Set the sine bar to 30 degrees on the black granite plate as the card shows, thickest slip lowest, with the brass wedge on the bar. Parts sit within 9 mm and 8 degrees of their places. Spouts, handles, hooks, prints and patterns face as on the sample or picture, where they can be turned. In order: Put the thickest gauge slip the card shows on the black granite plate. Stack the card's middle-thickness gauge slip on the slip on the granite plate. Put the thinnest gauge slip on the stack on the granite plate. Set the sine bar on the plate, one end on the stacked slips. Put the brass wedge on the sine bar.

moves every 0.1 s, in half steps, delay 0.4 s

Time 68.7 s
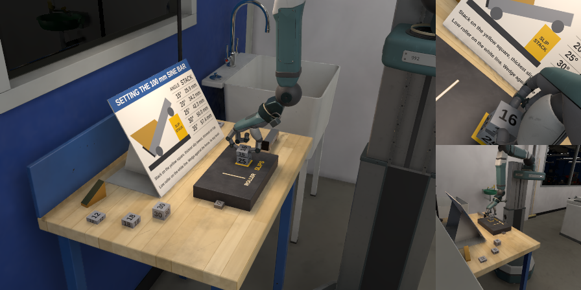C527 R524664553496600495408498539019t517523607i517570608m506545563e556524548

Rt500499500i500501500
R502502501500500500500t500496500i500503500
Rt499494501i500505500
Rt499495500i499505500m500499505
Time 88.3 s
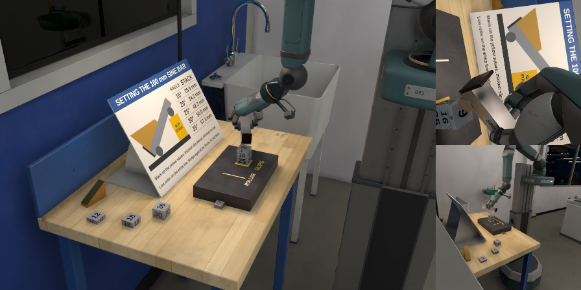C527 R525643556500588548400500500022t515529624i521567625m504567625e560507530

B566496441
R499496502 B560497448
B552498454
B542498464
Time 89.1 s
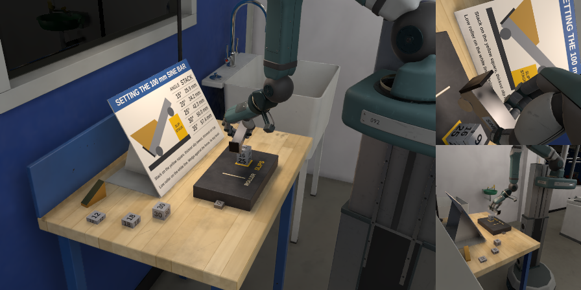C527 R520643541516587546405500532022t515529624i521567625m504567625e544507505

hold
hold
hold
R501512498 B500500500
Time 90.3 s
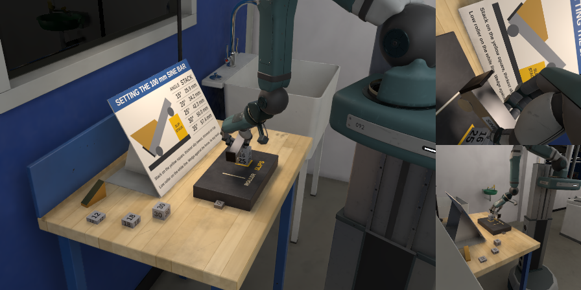C527 R519651540517587546407500536022t515529624i521567625m504567625e540516507

R499514496500498500500
R499512497
R501514498500500500500t501525491i499482494m500490496
R501510498t500509498i500494499m500497500
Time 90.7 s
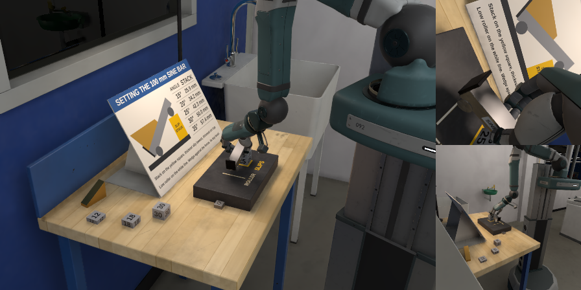C527 R519656540517587546407500536022t515529624i521567625m504567625e539521508

Rt500499500i500501500m500501501
Rt501498500i500504500m500503501
Rt501496499i500505499m500505500
Rt501494500i500505500m500506500
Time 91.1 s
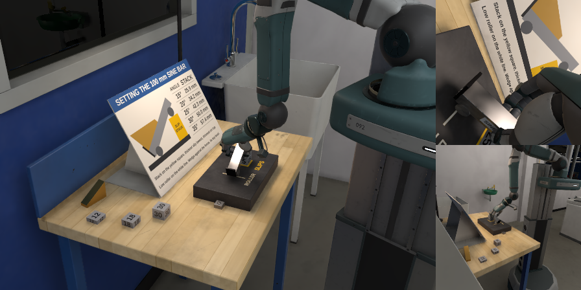C527 R520659540517587547406500535023t514529624i521566625m504567624e539524508

Ri500502500m500503500
Rt500498500m500499500
Rm500498500
hold
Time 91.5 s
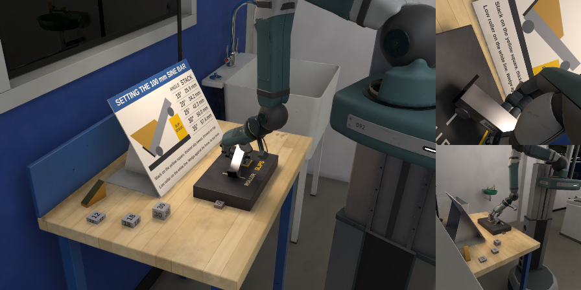C527 R519659539517587546406500535031t515525624i521571625m504571625e539524508

hold
R496480499t500496500i500504500m500505500
R489464494500498500500
R462460482494496504500
R434468470488496509500
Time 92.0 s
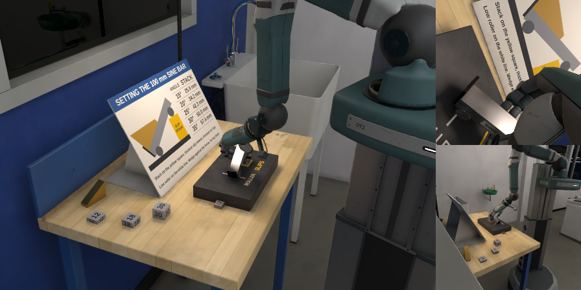C527 R519659539517587546406500535035t515522624i521572625m504572625e539524508

R410476462485498512500
R401484456483498513500
R397486455481500512500
R396488453481500512500
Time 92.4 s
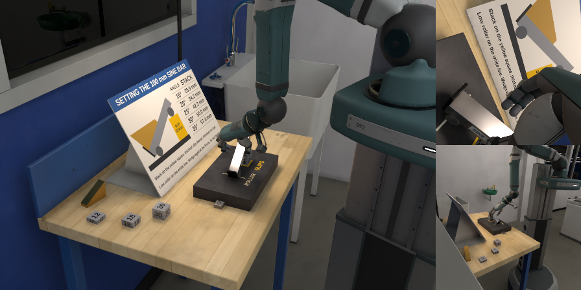C527 R516654538516588545406499534043t515518624i521576625m504576625e538518505

R394490452481500510500
R394492452481502510500
R393490454480504510500
R393490454480504510500
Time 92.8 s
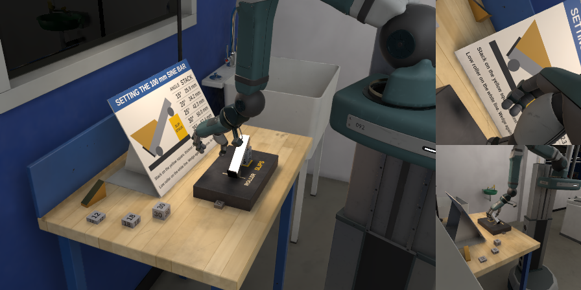C527 R497650530508593535406496533043t515518624i521576625m504577625e530514496

R392492458480506508500
R393496462480506508500
R390500470480508508500
R387502477481512506500
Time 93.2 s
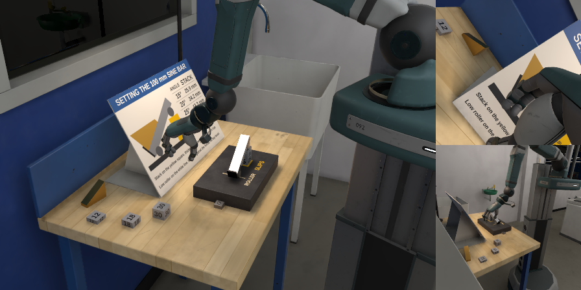C527 R473648519501598520407494536043t515518624i521576625m504577625e521514486

R387508490481514506500
R390512504481516506500
R397518516483518507500
R408518525483518505500
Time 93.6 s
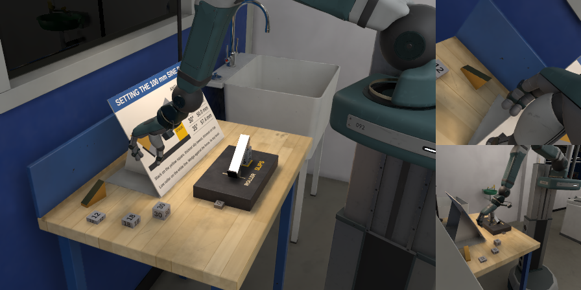C527 R451648512497600506409495542043t515518624i521576625m504577625e515520480

R426516525488516504500
R445512519492512506500
R471508511
R490502505499502502500
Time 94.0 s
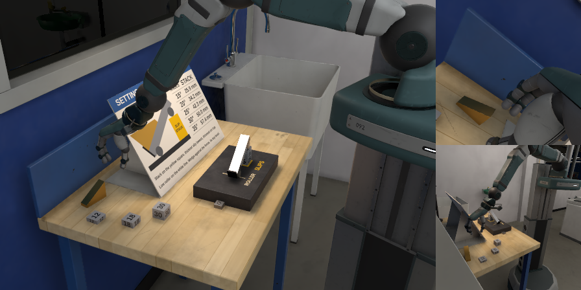C527 R429651513494600494415498553043t515518624i521576625m504577625e511536479

hold
R502500501
hold
hold
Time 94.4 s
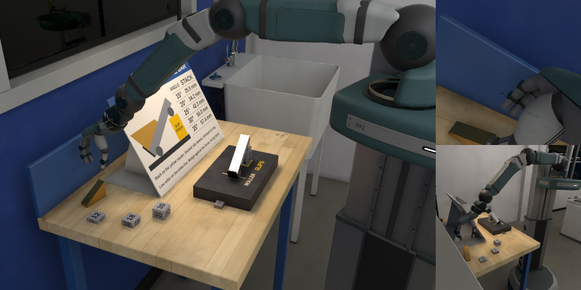C527 R419653516492599489419500559043t515518624i521576625m504577625e510545479

R500504500
R500518500e500518500
R500536500e500534500
R501546498e500544500
R500540500e500540500
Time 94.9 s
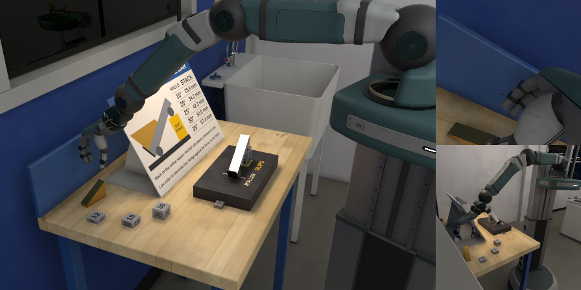C527 R419653516492599489419500559043t515518624i521576625m504577625e510545479

R500528500e499528502
hold
R500502500e499502502
hold
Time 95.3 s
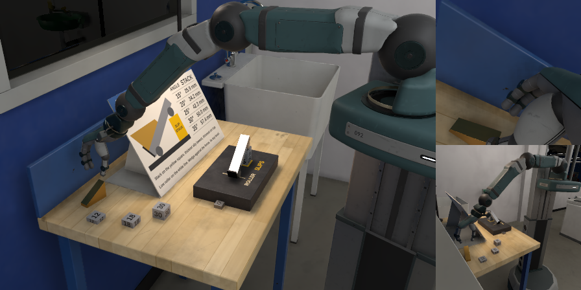C527 R419660516492599489419500559043t515518624i521576625m504577625e510554479

hold
hold
R497512497
R494522494
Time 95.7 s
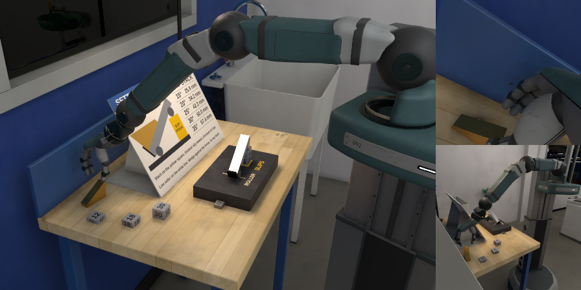C527 R419662516491599489419500559043t515518624i521576625m504577625e510555479

R490532492501498498500
R490534492
R493538495500498500500
R499540497
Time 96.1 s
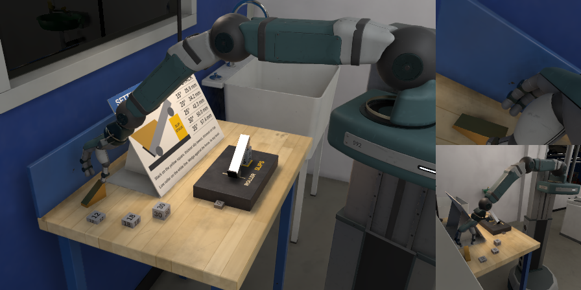C527 R418665515491599489419500559043t515518624i521576625m504577625e510558478

R500536500
R500526500t500506500i500495500m500495500
R500516500t500512500i500489500m500489500
R502510501t500512500i500489500m500489500
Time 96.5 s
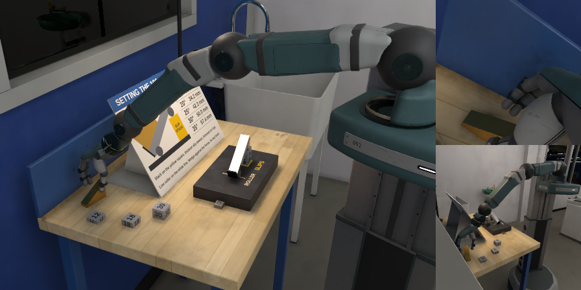C527 R417672514492599489418500558043t515518624i521576625m504577625e511568477

Rt500510500i500489500m500489500
Rt501500500i500499500m500501500
Rt501509497i500495498m500499499
Rt502519493i499489495m500496497
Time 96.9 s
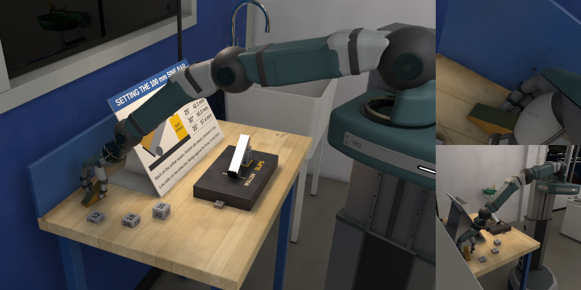C527 R417676514492599489418500558024t515527624i521567625m504567625e512573477

Rt502523492i499486495m500493497
Rt502521493
Rt502522492i500484495m500492498
hold
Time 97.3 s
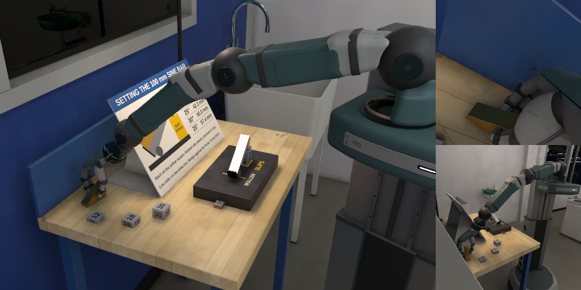C527 R417677514492599489418500558020t515530624i521565625m504566625e512573477

R500500500500498500500
R498500499505494498500
R499500497508486494500
R499500497513478492500
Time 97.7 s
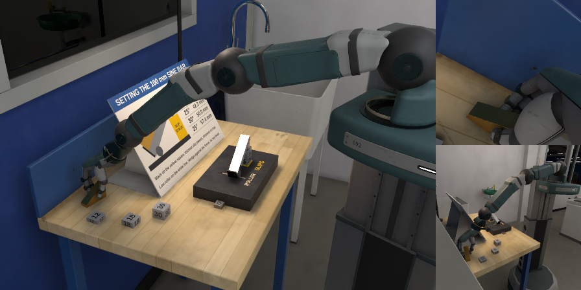C527 R417677514492599489418500558019t515530624i521564625m504565625e512573477

R499500496516474491500
R499500496518472491500
R498500495518472491500
R499500496520470492500
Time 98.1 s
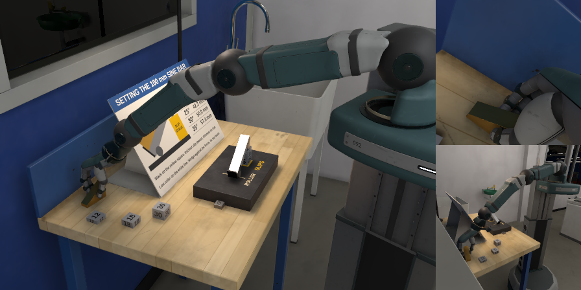C527 R417677514496600494413500550019t516530624i522564625m504565625e512574476

R499502496520470492500
R501502496521470495500
R501502496521472495500
R503502497522472497500
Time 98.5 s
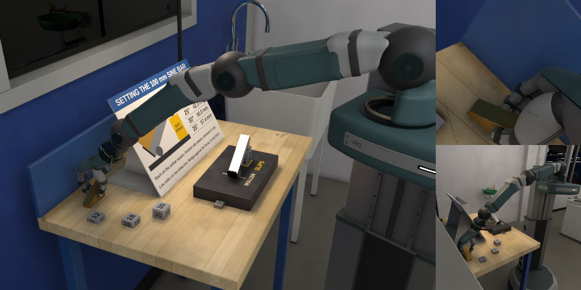C527 R417677514502600507405500532019t516530624i522564625m504565625e511575475

R503504497522472497500
R503504499518478498500
R504502499513484498500
R504492501509490499500t500522492
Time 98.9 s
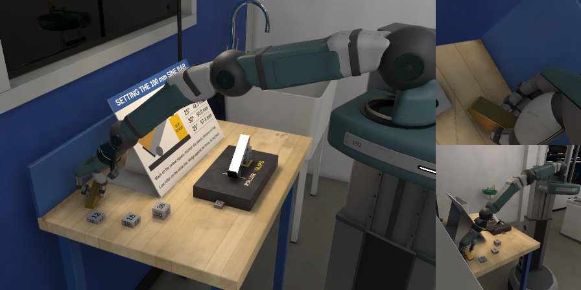C527 R417677514503598520401500515019t516530624i522564625m504565625e511574475

R504480501
R510466501502496494500
R522458499503492491500
R532456499506484483500
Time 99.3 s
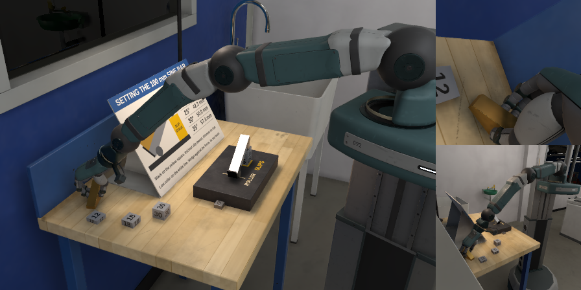C527 R417676513500595531400500500019t516530624i522564625m504565625e510570474

R538460494508478477500
R541466493507476473500
R541470491507474473500
R541472491506472472500
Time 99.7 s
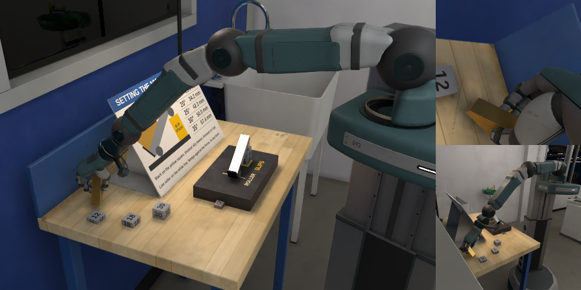C527 R421670513504594534400506494019t516530624i522564625m504565625e509559475

R544472490506472472500
R544474490505472474500
R546474491503472473500
R546476491503472473500
